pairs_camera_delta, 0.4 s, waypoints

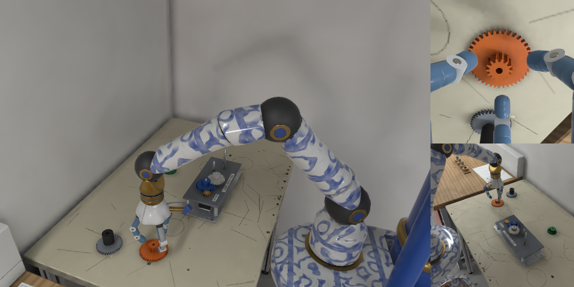R -168 268 952, -4 85 53, -50 44 -75, 54, tips 0 -35 147, 30 17 146, -30 17 147. Base. Camera 785, 4 -85 -52

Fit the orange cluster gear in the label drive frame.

position x=-7 y=+13 z=+11 rotation rx=+0.1 ry=-1.7 rz=-1.1 grip=-12 thumb thumb_x=+0 thumb_y=+8 thumb_z=+0 index index_x=-5 index_y=-3 index_z=+0 middle middle_x=+5 middle_y=-3 middle_z=+0
